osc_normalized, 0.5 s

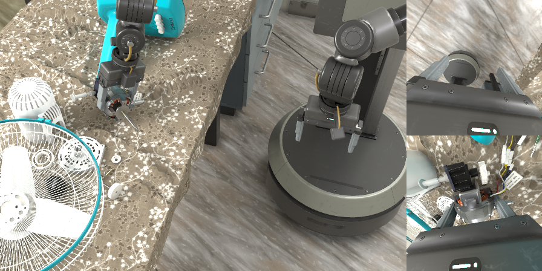R 484 -636 66, 28 -22 -94, -74 57 -35, 78. L 522 -84 143, 0 0 -100, 0 -100 0, 110. Camera 1344 -108 1160, -59 -19 -79, -29 96 -2

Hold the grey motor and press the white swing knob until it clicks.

[-0.040, 0.061, 0.004, 0.004, 0.006, 0.248, -0.23, -0.054, -0.109, -0.021, -0.174, 0.071, 0.114, -0.73]
